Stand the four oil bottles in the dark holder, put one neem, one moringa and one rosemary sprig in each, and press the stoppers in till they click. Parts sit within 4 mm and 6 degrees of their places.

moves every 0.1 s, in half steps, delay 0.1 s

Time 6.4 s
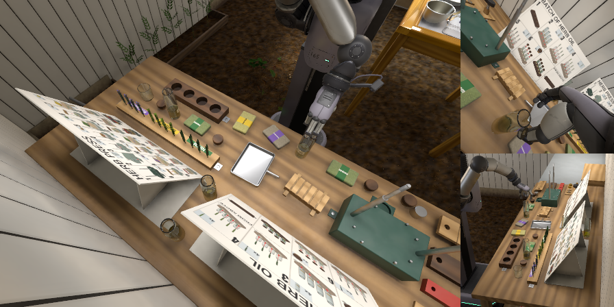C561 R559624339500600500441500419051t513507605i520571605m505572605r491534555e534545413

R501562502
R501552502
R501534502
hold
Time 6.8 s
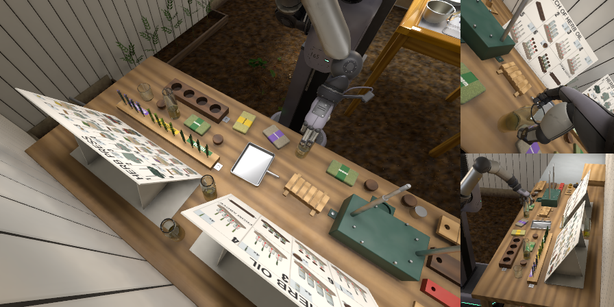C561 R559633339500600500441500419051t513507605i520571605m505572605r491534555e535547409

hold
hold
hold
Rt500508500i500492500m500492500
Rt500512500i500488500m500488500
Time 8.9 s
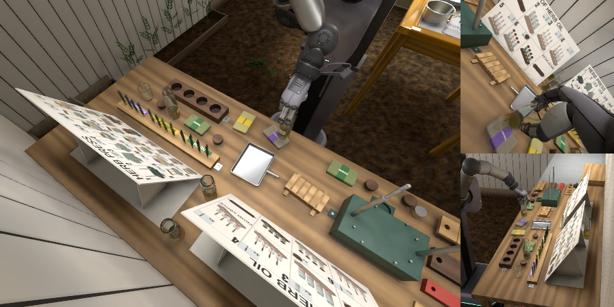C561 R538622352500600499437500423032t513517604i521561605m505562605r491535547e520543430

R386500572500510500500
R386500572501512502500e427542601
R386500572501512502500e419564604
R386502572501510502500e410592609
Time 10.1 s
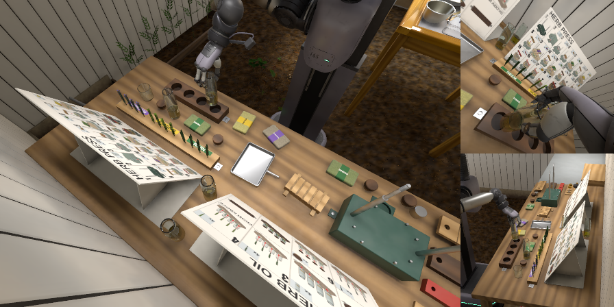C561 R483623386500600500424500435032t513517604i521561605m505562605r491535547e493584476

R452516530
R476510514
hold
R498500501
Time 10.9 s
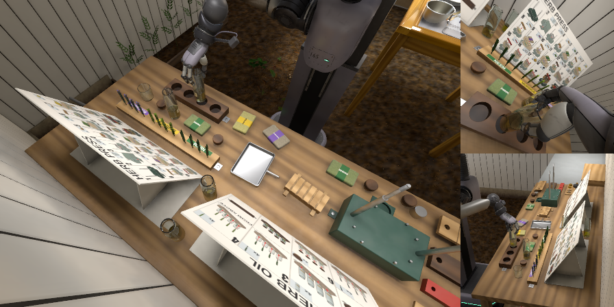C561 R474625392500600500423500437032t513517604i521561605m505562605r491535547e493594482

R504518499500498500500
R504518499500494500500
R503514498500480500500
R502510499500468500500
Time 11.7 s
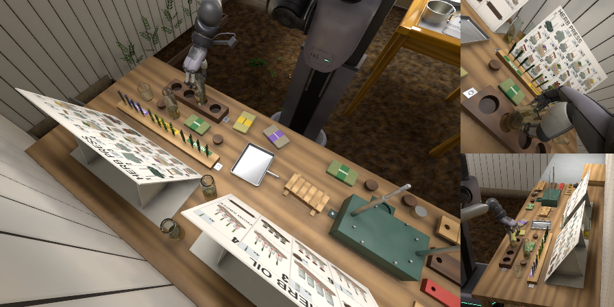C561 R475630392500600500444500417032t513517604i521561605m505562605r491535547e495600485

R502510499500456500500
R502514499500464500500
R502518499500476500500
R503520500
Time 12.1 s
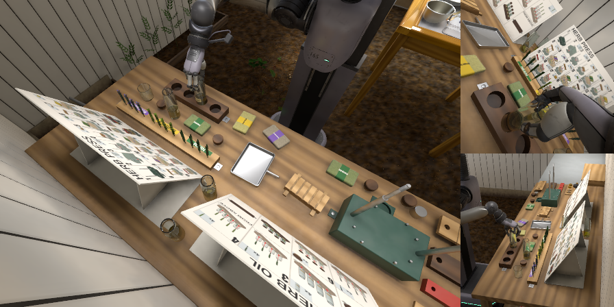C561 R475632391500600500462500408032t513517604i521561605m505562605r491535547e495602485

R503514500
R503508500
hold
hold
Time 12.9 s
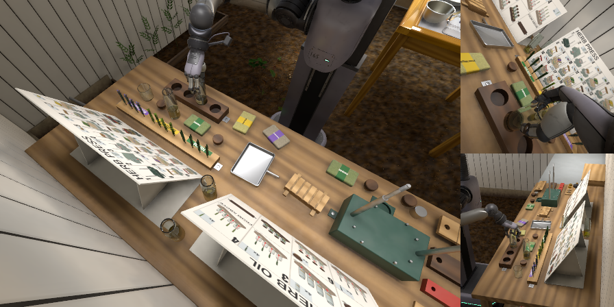C561 R475634392500600500465500406035t513515605i521562606m505563605r491535547e495603486

Rt500498500i500504500m500504500
Rt500493500i500508500m500508500r500499502
Rt500492500i500507500r500499504
Rt500495500i499505500r500499506
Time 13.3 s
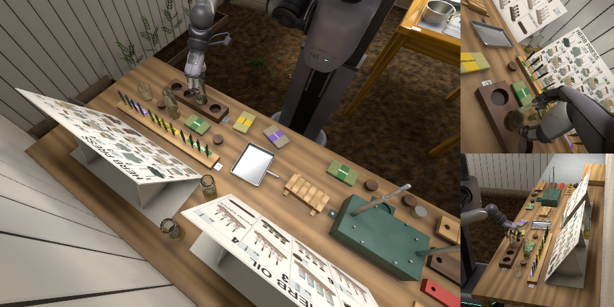C561 R475634392500600500465500406046t513510605i521568606m505569605r491535548e495603486

hold
Rr500500504
hold
hold
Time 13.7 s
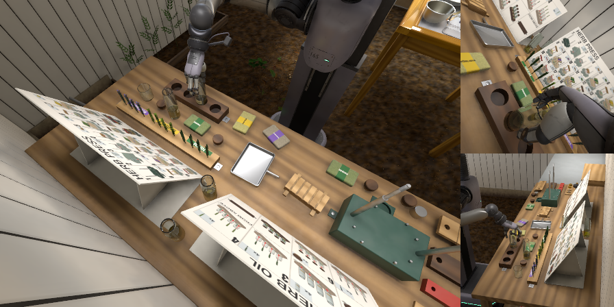C561 R475634392500600500465500406052t513507605i520571606m505572605r491534554e495603486

R502486499r500500502
R502462499
R502430496
R502398493
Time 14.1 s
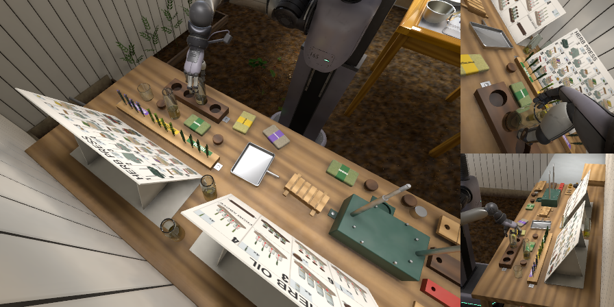C561 R475631392500600500465500406052t513507605i520571606m505572605r491534556e495603486

R504396466r500500499
R510422426500502500500e482398438
R516458388500504500500
R519486366500504500500
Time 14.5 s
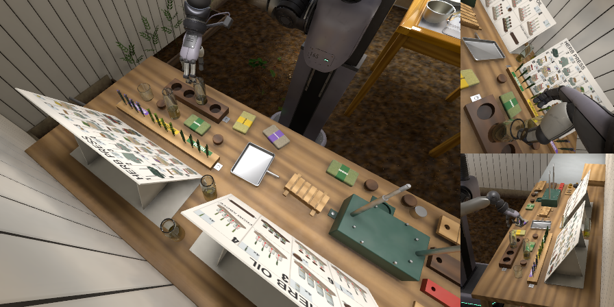C561 R475616385500600500464500407052t513507605i520571606m505572605r491534555e493591481

R519500356500504500500
R519506353
R519508353498504501500
R522510353498504501500
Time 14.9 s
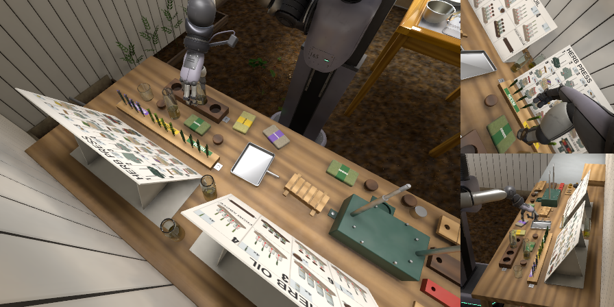C561 R478616362500600501462501407052t513507605i520571606m505572605r491534555e492574461

R522510353497504500500
R520510354497504500500
R520510354498504501500
R518508354498504501500
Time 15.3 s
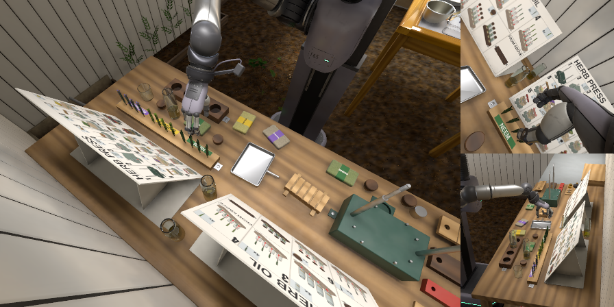C561 R481617338501600501460501408052t513507605i520571606m505572605r491534555e494568437

R519508356498504501500
R519508356498506501500
R518514374
R515522402
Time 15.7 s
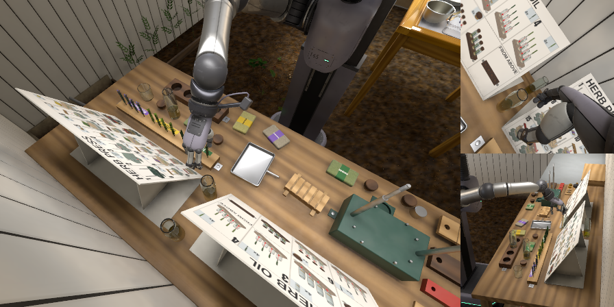C561 R484619314501600501458501409052t513507605i520571606m505572605r491534555e503573412

R509522437
R504514469
hold
hold
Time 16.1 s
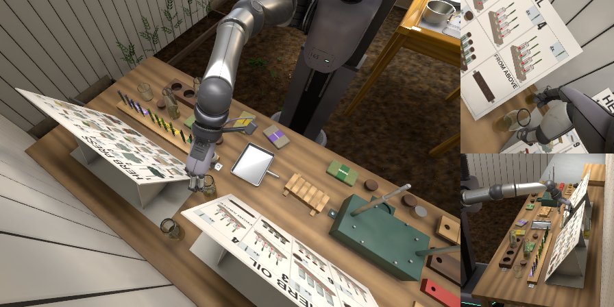C561 R485622303501600501457501410052t513507605i520571606m505572605r491534555e512581397

hold
hold
R501514502
R501530502
R501550502
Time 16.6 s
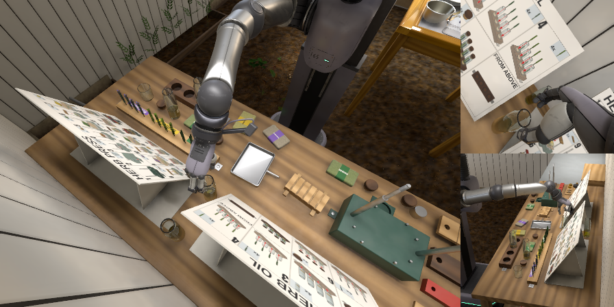C561 R485624303500600500457500410052t513507605i520571606m505572605r491534555e512582397

R503558500
R503558500
R503548500
R501530502
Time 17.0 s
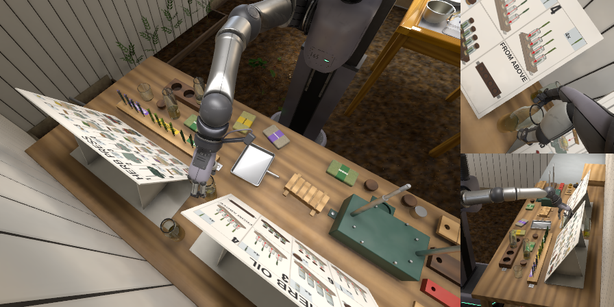C561 R485633303500600500457500410052t513507605i520571606m505572605r491534555e510585398

hold
hold
R503500500
hold
hold
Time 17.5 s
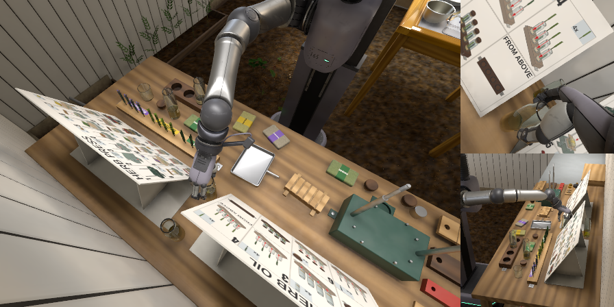C561 R485636303500600500457500410052t513507605i520571606m505572605r491534555e510586398

hold
hold
R504496502
hold
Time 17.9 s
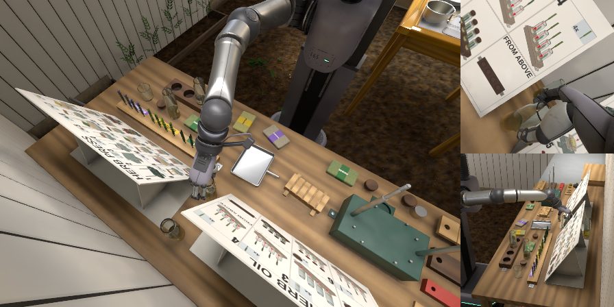C561 R485636303500600500457500410052t513507605i520571606m505572605r491534555e510586398

hold
hold
Rt500504500i500497500m500496500
Rt500512500i500489500m500488500
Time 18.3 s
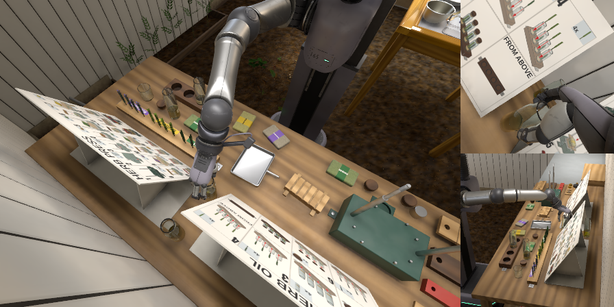C561 R485636303500600500457500410052t513507605i520571606m505572605r491534555e510586398

Rt500512500i500489500m500488500
Rt500504500i500495500m500496500
Rt500507499i500499499m500498499
Rt501518496i499494498m500493497r500500498
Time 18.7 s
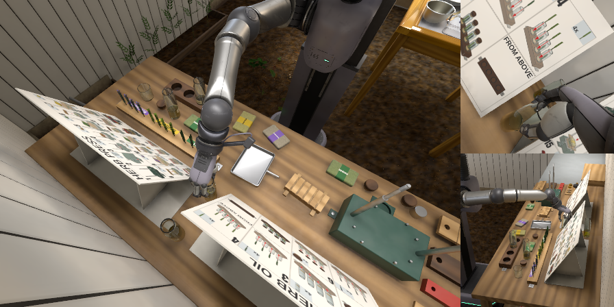C561 R485635303500600500457500410036t513514605i520563606m505563606r491534555e510586398

Rt502528492i499488497m500488496
Rt502525492r500500498
R501494502t502527491i499485497m499485495r500500498
R501474502498500501500m499484495r500500498
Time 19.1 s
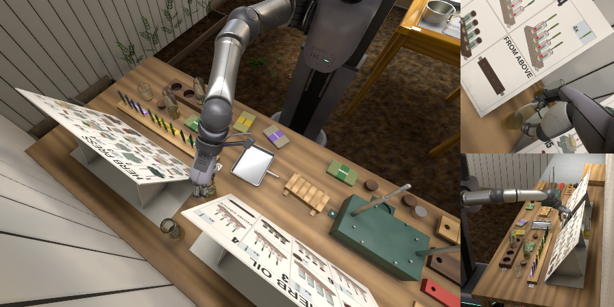C561 R485636303500600500457501410033t513517604i520562605m505563605r491534553e510586398

R501448502r500500498
R504412502t502520495i498490498m500488497r500500498
R504384502t502519495m500489497r500500498
R505368509t502522494i498489498m500488496r500501498
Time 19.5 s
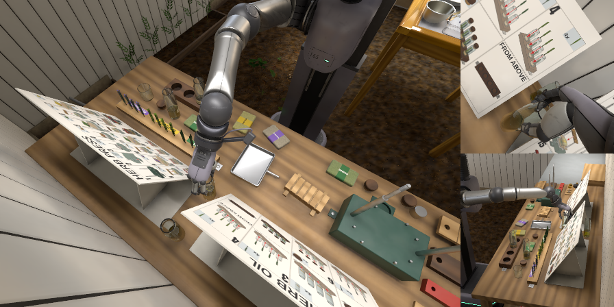C561 R485629303500600500457500410032t513517604i520562605m505562605r491534551e510583398

R503368523t502525492i499487497m500487495r500501498
R503388556500496500500t502528491i499486497m500485495r500501498
R504416589500492500500
R504458619500490500500r500501499e428434635
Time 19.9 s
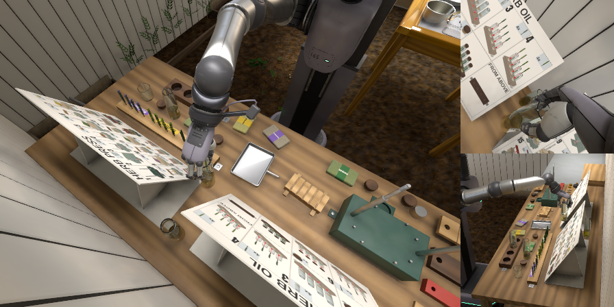C561 R485609306500600500457500410032t513517604i520562605m505562605r491535548e512575400

R505492633500488500500r500501499e428452648
R509518638502486499500e435474650
R509530638502486499500e445492647
R509532638500486497500
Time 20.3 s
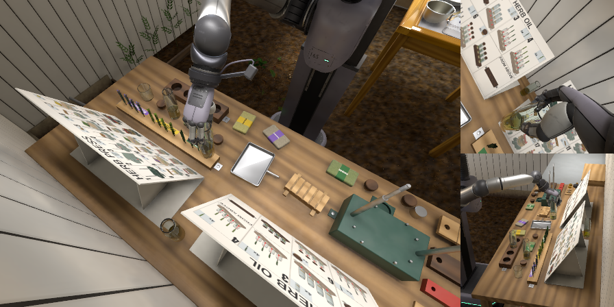C561 R485605329499600500464499407032t513517604i520562605m505562605r491536547e498566429

R509534638502486499500
R509532638502486499500
R509534638502486499500
R509534638502486499500
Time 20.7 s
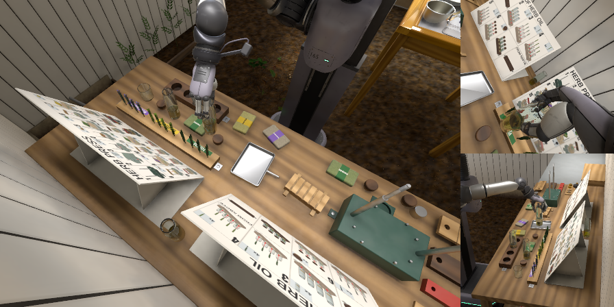C561 R486610349499600499470499405032t513517604i520562605m505562605r491536547e493568447

R509538635502484499500
R508544626502486499500
R508550611502488499500
R506554582
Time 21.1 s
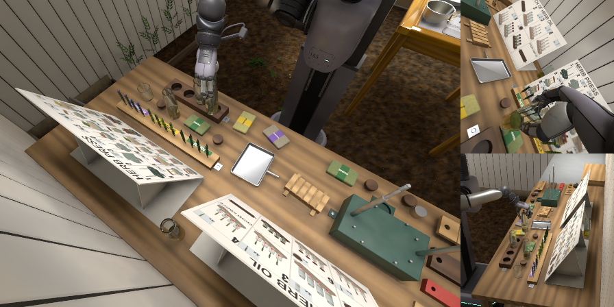C561 R487616371500600499478499402032t513517604i520562605m505562605r491536547e491580469

R506552553
R504538528
hold
hold
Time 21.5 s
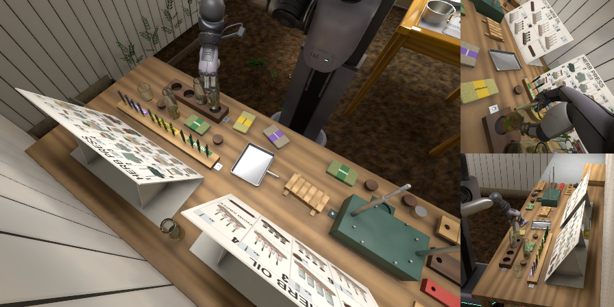C561 R487624382500600499481500402032t513517604i520562605m505562605r491536547e492592479

hold
hold
hold
hold
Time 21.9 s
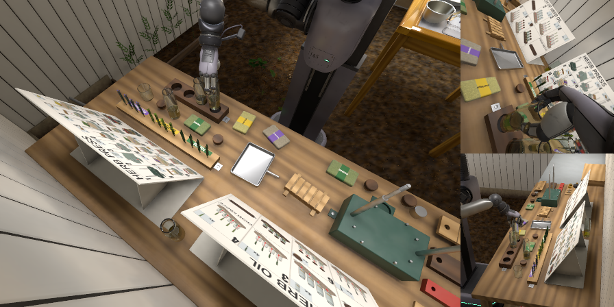C561 R487625383500600500481500402032t513517604i520562605m505562605r491536547e493592480

R502500499
R500500497
hold
hold
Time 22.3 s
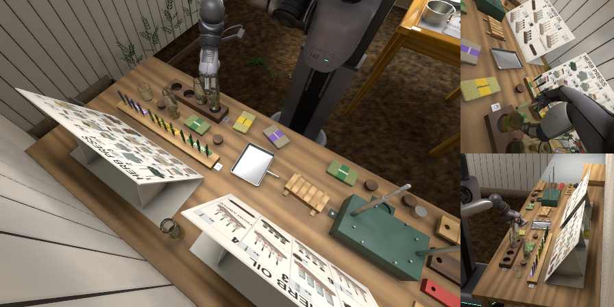C561 R487625383500600500481500402032t513517604i520562605m505562605r491536547e492592479

hold
R504504499
R503512498
R503518498t501528491
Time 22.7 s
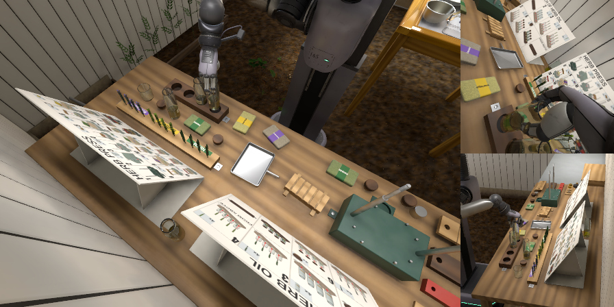C561 R487626383500600500481500402032t513517604i520562605m505562605r491536547e492592479

R503520498498506501500
R503516498498518501500
R502510499498532501500
R502506499500542500500
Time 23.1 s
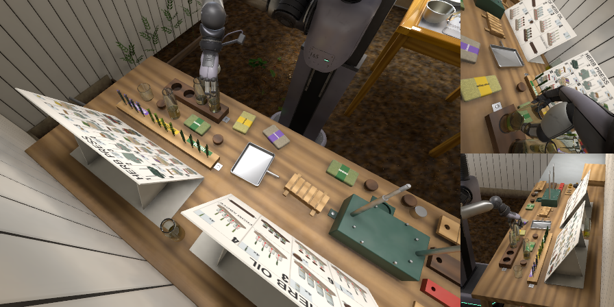C561 R487629382500600499476499403032t512517604i520561605m505562605r491536547e492593480

R502504499500548500500
R502504499500548500500
R502504499500548500500
R503508500500542500500
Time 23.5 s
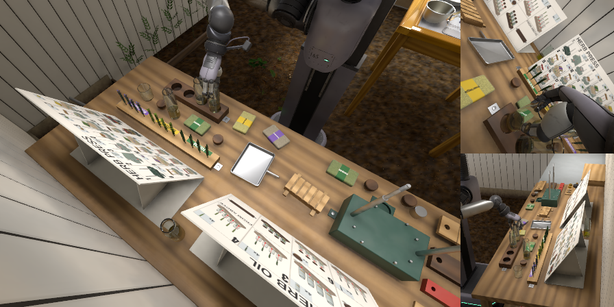C561 R487630382500600500454500411032t512517604i520561605m505562605r491536547e492592478

R503514500500536500500
R503520500500524500500
R502520499
R502514499
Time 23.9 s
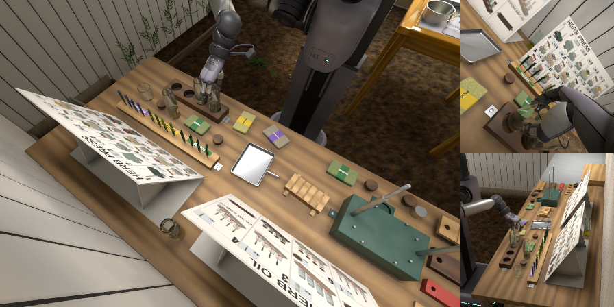C561 R487633382500600499436500424032t512517604i520561605m505562605r491536547e491589476

hold
hold
R502502499
Rt504528491
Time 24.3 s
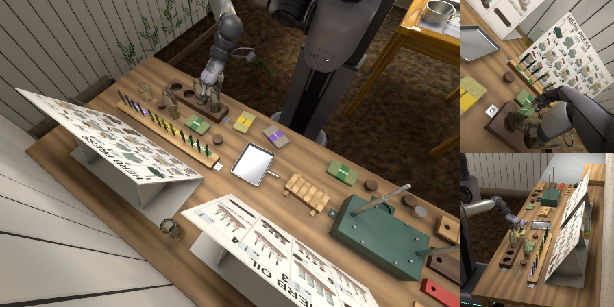C561 R487634382500600499435499424032t512517604i520561605m505562605r491536547e491589476

hold
Rt502514497i499493499m500492498
Rt499500500i500499500m500499500
Rt499499500i500501500m500502500
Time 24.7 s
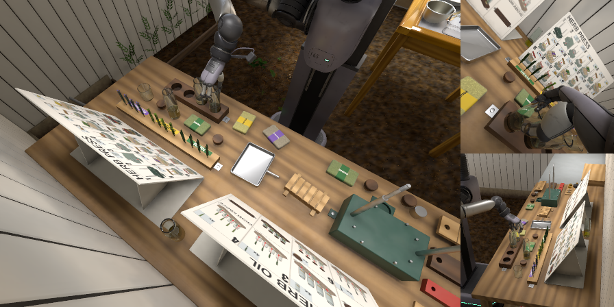C561 R487634382500600499435499424033t512517604i520562605m505562605r491536547e491589476

Rt500498500i500503500m500503500
Rt500498500i500504500m500504500
Rt500494500i500506500m500506500r500499502
Rt501495500m500504500r500499504
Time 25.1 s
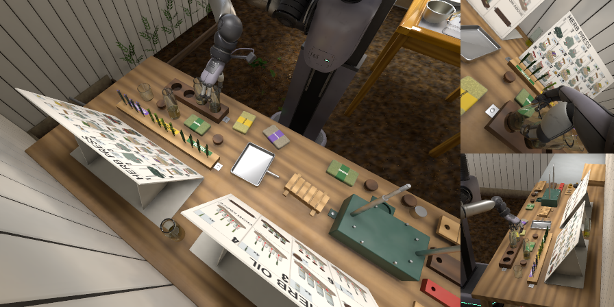C561 R487635382500600499435500424039t512513604i520564606m505565605r491536547e491589476

Rt501497500m500502500r500499504
Rt501500500r500499505
Rr500499503
Rr500500502
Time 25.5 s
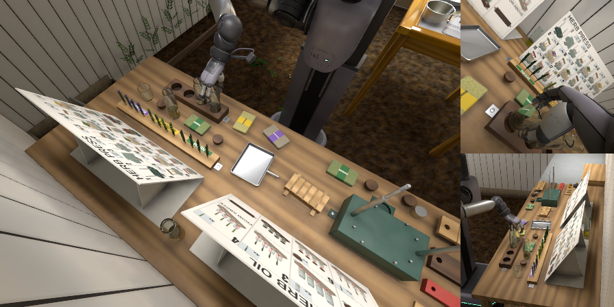C561 R487635382500600499435500424047t512509604i520569605m505569605r491535551e491589476

Rr500500503
R502486499r500500503
R503464500r500499503
R502430499r500499501
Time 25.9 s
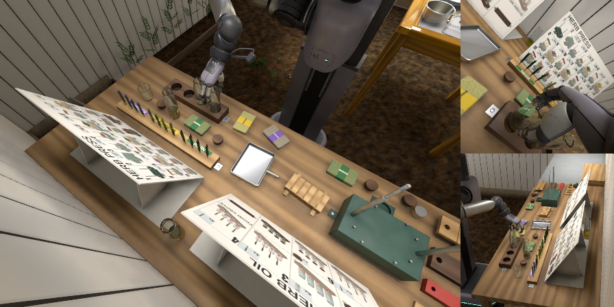C561 R487634382500600499435500424047t513510604i520569605m505569605r491534555e491589476

R502398499
R502388499r500500499
R503402500
R503432500
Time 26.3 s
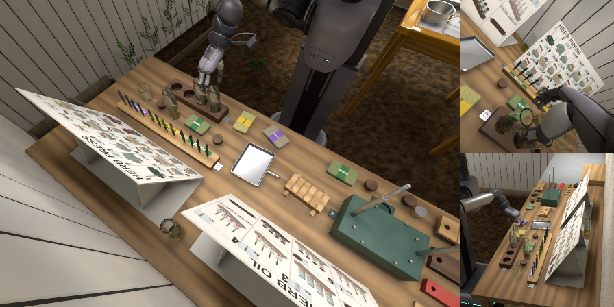C561 R487621382500600499435500424047t513510604i520569605m505569605r491533556e492585475

R503464500
hold
hold
hold
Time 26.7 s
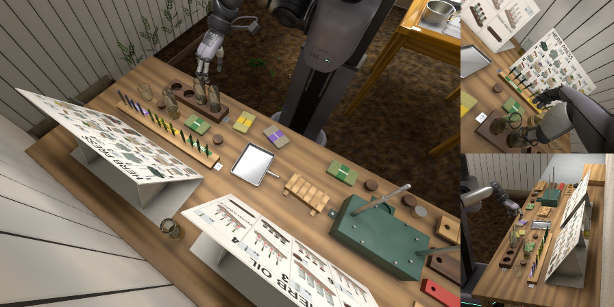C561 R487612382500600499435500424047t513510604i520569605m505569605r491534555e493582475

hold
B503502500
B512508500
B525516500
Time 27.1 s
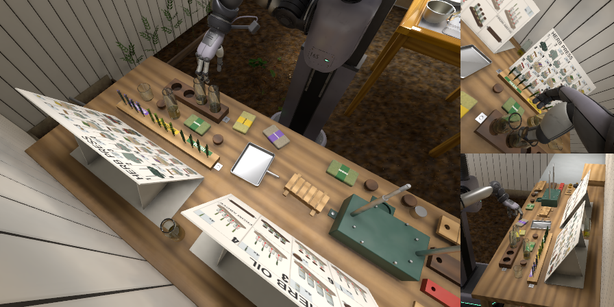C561 R487612382500600499435499424047t513510604i520569605m505569605r491534555e493582474

B537524501
B545529501
B548530501
B545529501
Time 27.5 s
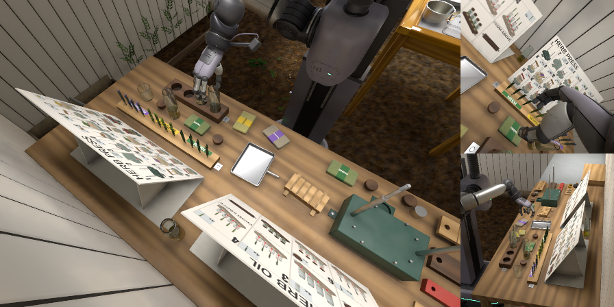C561 R487612361500600500435500424047t513510604i520569605m505569605r491534555e492581457

R500498503 B538525501
B529519500
B516510500
hold
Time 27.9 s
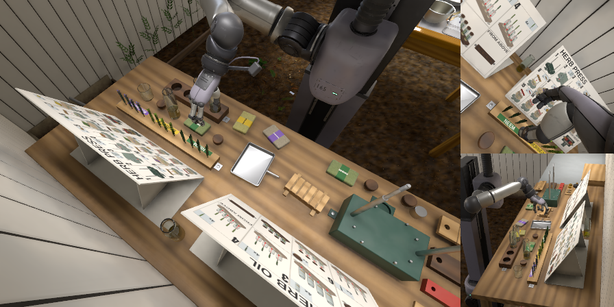C561 R486612343500600500435500424047t513510604i520569605m505569605r491534555e491582437

hold
hold
hold
hold
